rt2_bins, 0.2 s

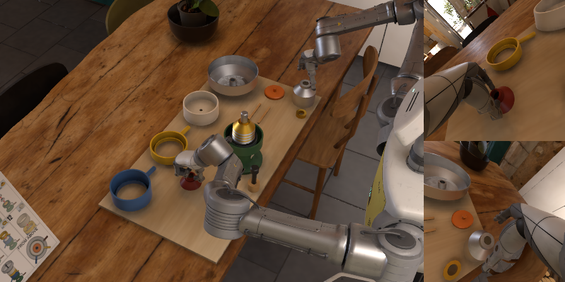R 375 -645 129, 0 0 -100, 42 -91 0, 104, tips 9 -11 133, 25 111 135, 7 113 135, -11 44 72. L 683 -145 43, 0 0 -100, -97 25 0, 16, tips 16 -28 122, 18 -73 124, 7 -47 80, -11 -43 71. Base. Camera 314 924 1396, 18 -67 -72, -97 -25 -1

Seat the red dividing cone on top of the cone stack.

0 128 128 128 128 128 128 0 128 128 128 128 128 128 128 128 128 128 128 128 128 128 128 128 128 128 255 128 123 126 129 133 125 128 128 126 128 128 126 128 128 128
